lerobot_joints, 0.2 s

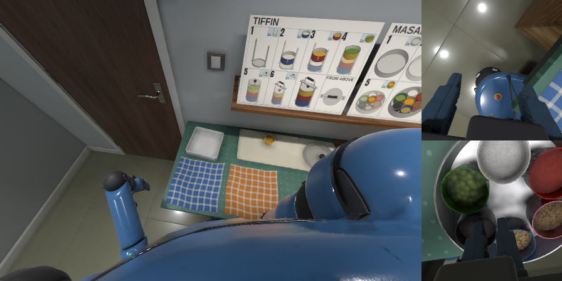R joints 91 -1 110 0 -110 -66, 73 -559 86, 0 1 -100, -43 -90 -1, 15. L joints 8 -9 121 1 -104 -8, 398 255 105, 15 0 -99, 0 -100 0, 70. Torso joints 719. Base. Camera 98 -20 853, 53 -16 -83, -28 -96 0
{"right_j1.pos": 91.3, "right_j2.pos": -0.7, "right_j3.pos": 110.0, "right_j4.pos": 0.2, "right_j5.pos": -109.6, "right_j6.pos": -65.9, "right_grip.pos": 16, "left_j1.pos": 8.0, "left_j2.pos": -9.0, "left_j3.pos": 121.4, "left_j4.pos": 1.3, "left_j5.pos": -104.0, "left_j6.pos": -7.6, "left_grip.pos": 74, "t1.pos": 718.8, "forward.pos": 0.0, "left.pos": 0.0, "turn_left.pos": 0.0}

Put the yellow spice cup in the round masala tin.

{"right_j1.pos": 82.8, "right_j2.pos": -0.7, "right_j3.pos": 109.9, "right_j4.pos": 0.4, "right_j5.pos": -109.4, "right_j6.pos": -57.4, "right_grip.pos": 16, "left_j1.pos": 8.0, "left_j2.pos": -9.0, "left_j3.pos": 121.5, "left_j4.pos": 1.3, "left_j5.pos": -104.0, "left_j6.pos": -7.6, "left_grip.pos": 74, "t1.pos": 718.8, "forward.pos": -0.1, "left.pos": -0.1, "turn_left.pos": 0.0}
